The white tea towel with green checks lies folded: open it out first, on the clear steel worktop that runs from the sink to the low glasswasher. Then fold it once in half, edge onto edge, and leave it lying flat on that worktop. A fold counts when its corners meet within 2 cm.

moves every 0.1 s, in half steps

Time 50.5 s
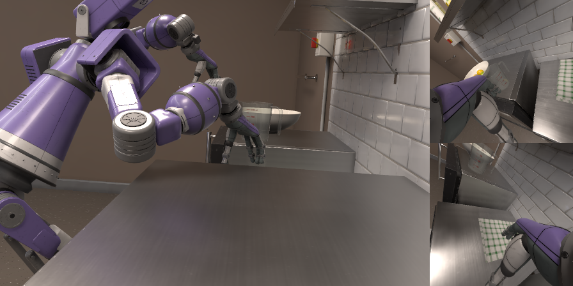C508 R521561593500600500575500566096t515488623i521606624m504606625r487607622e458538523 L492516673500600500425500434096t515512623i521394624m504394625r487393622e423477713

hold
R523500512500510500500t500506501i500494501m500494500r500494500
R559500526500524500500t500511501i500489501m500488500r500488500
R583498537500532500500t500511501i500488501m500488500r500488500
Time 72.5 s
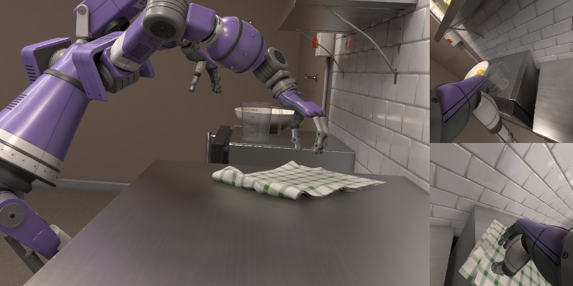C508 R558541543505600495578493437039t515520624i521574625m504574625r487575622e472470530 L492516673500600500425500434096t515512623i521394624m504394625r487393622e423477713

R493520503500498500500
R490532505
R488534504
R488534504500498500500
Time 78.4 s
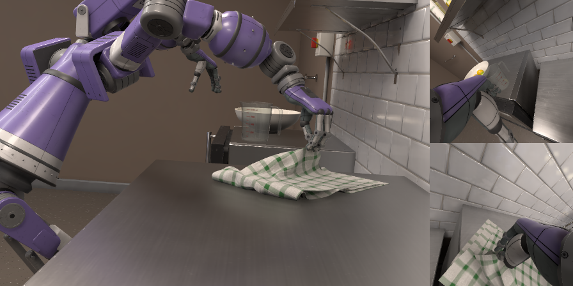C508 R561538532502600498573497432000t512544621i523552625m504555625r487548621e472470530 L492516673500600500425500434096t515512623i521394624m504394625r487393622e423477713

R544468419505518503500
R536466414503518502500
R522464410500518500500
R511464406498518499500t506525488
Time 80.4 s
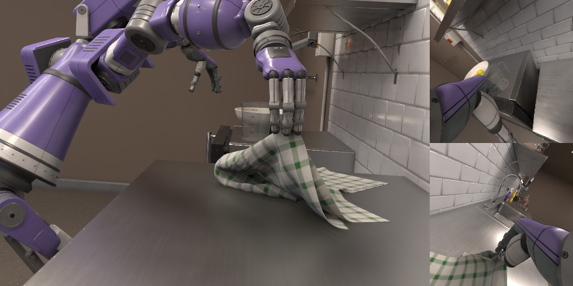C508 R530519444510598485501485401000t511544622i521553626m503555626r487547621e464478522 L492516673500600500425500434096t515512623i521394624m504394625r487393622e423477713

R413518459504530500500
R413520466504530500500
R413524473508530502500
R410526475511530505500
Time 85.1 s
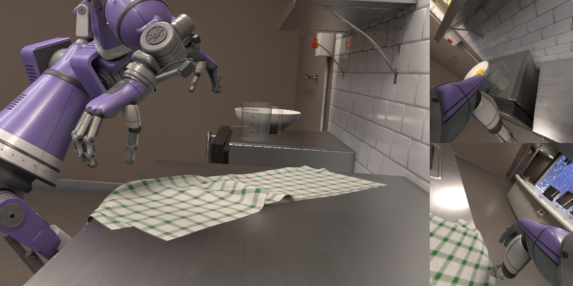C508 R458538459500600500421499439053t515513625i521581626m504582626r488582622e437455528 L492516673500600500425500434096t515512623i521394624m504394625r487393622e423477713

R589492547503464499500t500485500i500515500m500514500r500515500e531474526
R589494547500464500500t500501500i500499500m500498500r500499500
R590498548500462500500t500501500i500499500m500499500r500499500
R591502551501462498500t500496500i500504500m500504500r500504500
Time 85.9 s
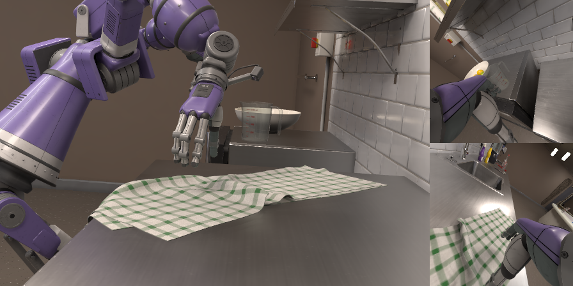C508 R500539483500600500469500405096t515489623i521600626m504605625r488604622e450450536 L492516673500600500425500434096t515512623i521394624m504394625r487393622e423477713

R588516559500462500500m500502500
R575514550501468498500
R543506529501482498500
hold
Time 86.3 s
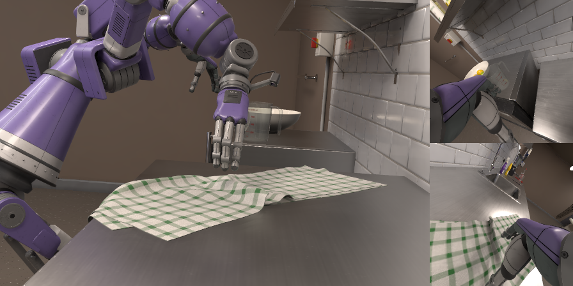C508 R512542492499600500487500401096t515488623i521601626m504607625r488607622e456451537 L492516673500600500425500434096t515512623i521394624m504394625r487393622e423477713

hold
hold
hold
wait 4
R498508499
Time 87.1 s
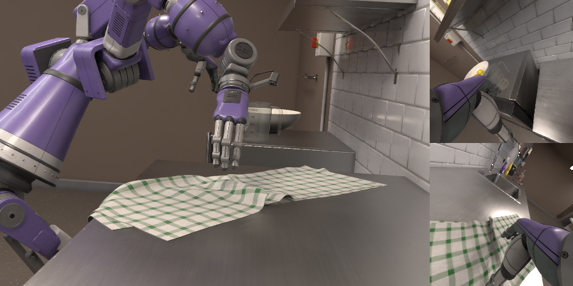C508 R512541491500600500487500401096t515488623i521601626m504607625r488607622e456451537 L492516673500600500425500434096t515512623i521394624m504394625r487393622e423477713

R496522500
R495532501
R493536503
R492536502
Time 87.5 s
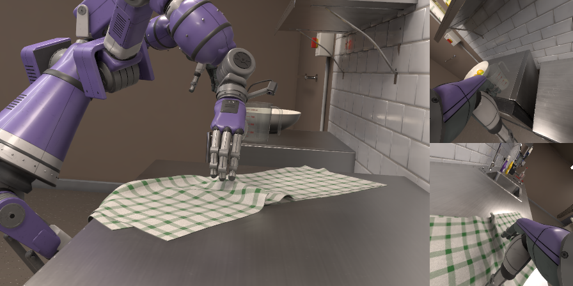C508 R511547492500600500487500401096t515488623i521601626m504607625r488607622e458453536 L492516673500600500425500434096t515512623i521394624m504394625r487393622e423477713

R493534500
R495528501
R497518501
hold
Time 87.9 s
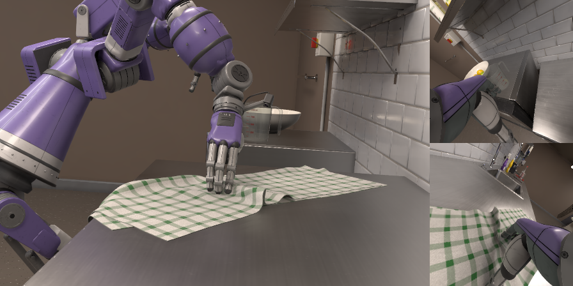C508 R510553492500600500487500401096t515488623i521601626m504607625r488607622e460454535 L492516673500600500425500434096t515512623i521394624m504394625r487393622e423477713

R499506502i500505498
Ri500506498
Ri500507497
hold
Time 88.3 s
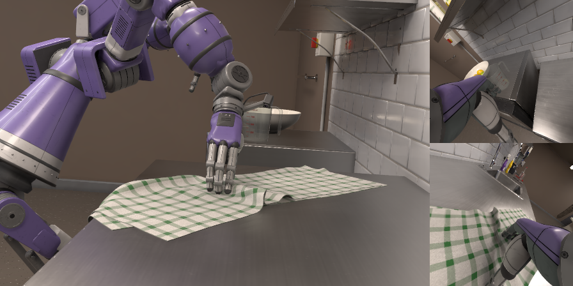C508 R510553492500600499487499401096t515488623i521605625m504607625r488607622e460454535 L492516673500600500425500434096t515512623i521394624m504394625r487393622e423477713

Ri500503499m500499501
Ri500502500
hold
Rm500498501
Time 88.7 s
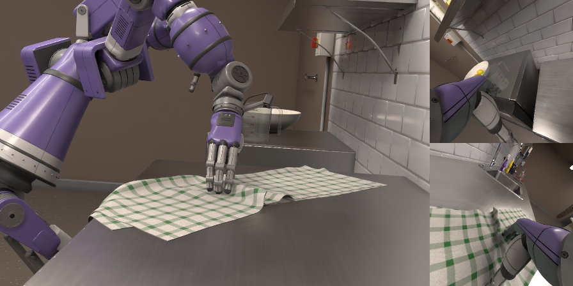C508 R510553492500600499487499401096t515488623i521606624m504607625r488607622e460454535 L492516673500600500425500434096t515512623i521394624m504394625r487393622e423477713

R502504497503498499500
R518504485503488499500
R534506474503478499500
R542506469503472499500
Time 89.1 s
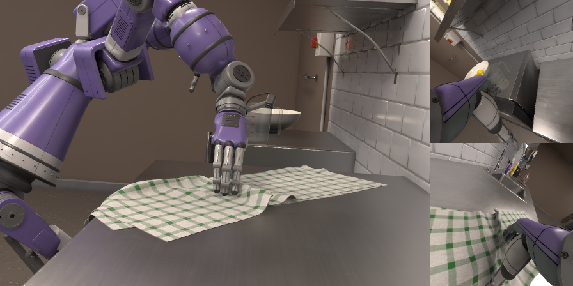C508 R512553490499600499493499400096t515488623i521606624m503606625r488607622e461456534 L492516673500600500425500434096t515512623i521394624m504394625r487393622e423477713

R545506469503470499500
R547506470503472499500
R546504467504472498500m502500500
R545504469504470498500
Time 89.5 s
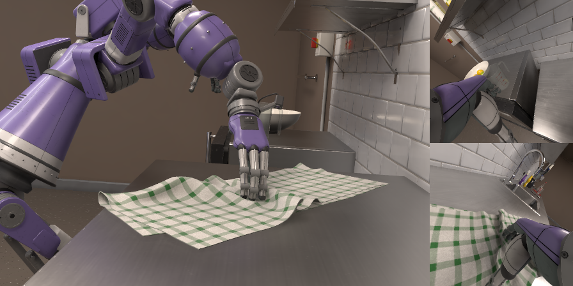C508 R521553483499600499513499401096t515488623i521606624m503606625r488607622e462461530 L492516673500600500425500434096t515512623i521394624m504394625r487393622e423477713

R546506467503470499500
R546506467501470498500
R546504467501470498500
R545504469503470499500
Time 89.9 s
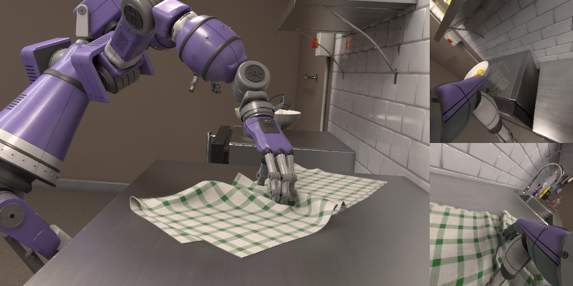C508 R532553475500600500536500407096t515488623i521606624m504606625r488607622e463469526 L492516673500600500425500434096t515512623i521394624m504394625r487393622e423477713

R546506467503470499500m501501500
R545506469503470499500
R545506469502470501500
R545506469500472500500m500501501
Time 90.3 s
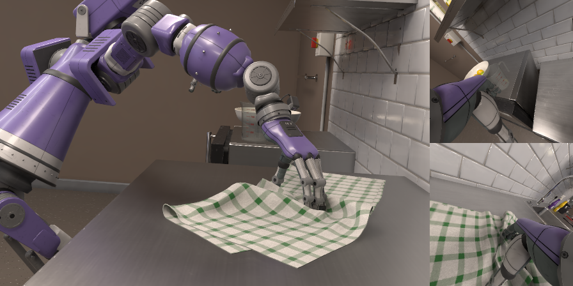C508 R541553468500600501556500417096t515488623i521606624m505606625r488607622e465481522 L492516673500600500425500434096t515512623i521394624m504394625r487393622e423477713

R541506471501474498500
R528506482503482499500
hold
hold
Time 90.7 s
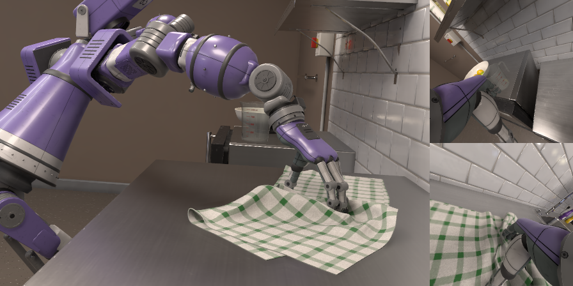C508 R547553463501600500566500424096t515488623i521606624m504606625r488607622e469490521 L492516673500600500425500434096t515512623i521394624m504394625r487393622e423477713

R501506503
hold
Rm501501500
hold
hold
hold
hold
hold
hold
hold
Rm500500501
hold
hold
hold
Rm501499500
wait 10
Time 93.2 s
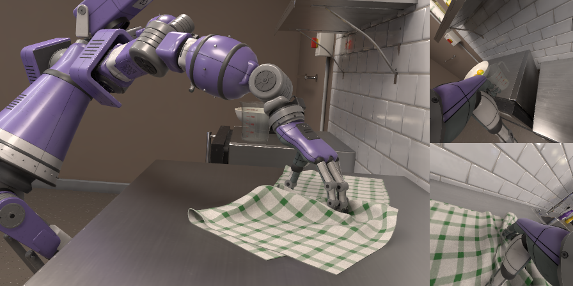C508 R547553463501600500565500424096t515488623i521606624m504607625r488607622e469490521 L492516673500600500425500434096t515512623i521394624m504394625r487393622e423477713

R500474512
R499446525502498501500
R509448550500490500500
R523470577500482500500m499500500
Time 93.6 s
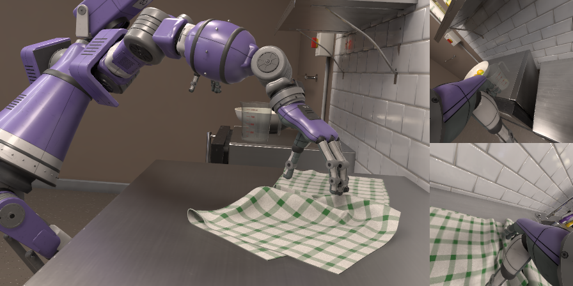C508 R549544472501600500569500428096t515488623i521606624m505606626r488607622e465483521 L492516673500600500425500434096t515512623i521394624m504394625r487393622e423477713

R533488592500476500500
R537496597500476500500
R537498597500476500500
R535500596500476500500
